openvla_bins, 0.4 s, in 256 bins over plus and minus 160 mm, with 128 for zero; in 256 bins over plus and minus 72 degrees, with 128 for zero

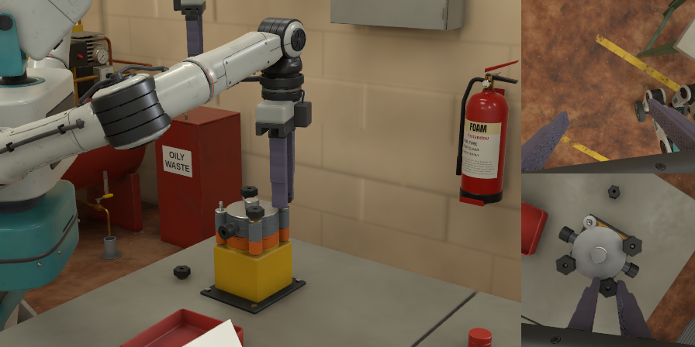R 37 38 1241, 2 95 30, 31 -29 90, 26. L -149 -254 1746, 2 95 30, 1 30 -95, 128. Camera 572, -2 -95 -30

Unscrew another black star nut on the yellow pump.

129 128 128 128 85 114 72 128 128 128 128 128 128 255
